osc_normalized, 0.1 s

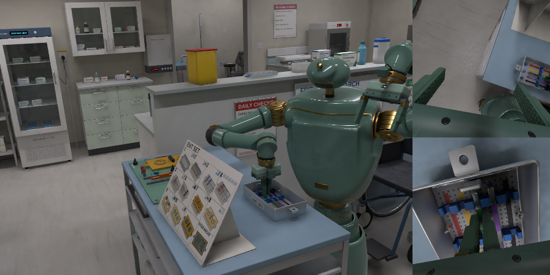R 399 -140 32, 1 -1 -100, -87 49 -1, 7. L 477 262 389, 41 -17 -89, -38 -93 1, 110. Base. Camera 1574 505 679, -75 -60 -29, -61 79 -5

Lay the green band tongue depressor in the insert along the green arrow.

[-0.003, -0.002, -0.002, 0.000, 0.000, 0.000, 0.60, 0.000, 0.000, 0.000, 0.000, 0.000, 0.000, -1.00, 0.000, 0.000, 0.000]
